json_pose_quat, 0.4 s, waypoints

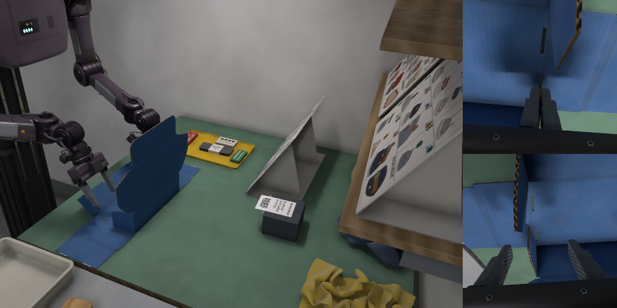R 381 -108 99, 46 -1 -89, 1 100 0, 72. L 441 127 51, 22 0 -98, 3 100 0, 2. Base. Camera 1091 -860 823, -32 80 -50, 92 39 4
{"right": {"position": [0.381, -0.108, 0.099], "rotation": [0.237, 0.006, 0.972, -0.002], "gripper": 0.072}, "left": {"position": [0.441, 0.127, 0.051], "rotation": [0.109, 0.014, 0.994, -0.001], "gripper": 0.002}, "base": [0.000, 0.000, 0.000]}

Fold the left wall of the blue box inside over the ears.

{"right": {"position": [0.356, -0.123, 0.077], "rotation": [0.293, 0.014, 0.956, -0.002], "gripper": 0.060}, "left": {"position": [0.440, 0.128, 0.048], "rotation": [0.103, 0.014, 0.995, 0.000], "gripper": 0.003}}
